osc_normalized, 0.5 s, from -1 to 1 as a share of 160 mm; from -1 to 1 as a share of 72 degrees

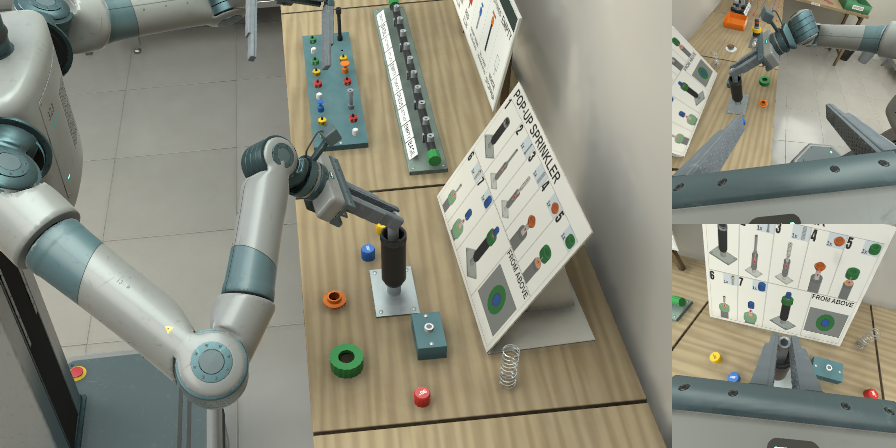R 682 -184 189, 76 10 -64, 12 -99 0, 18. L 537 93 351, -11 -81 -58, -95 -9 31, 128. Camera 522 -1356 1258, 4 74 -67, 99 -10 -5

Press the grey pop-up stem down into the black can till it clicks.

[-0.009, 0.000, -0.162, 0.000, -0.007, 0.000, 0.99, -0.008, 0.001, 0.004, 0.000, 0.000, 0.000, -1.00]
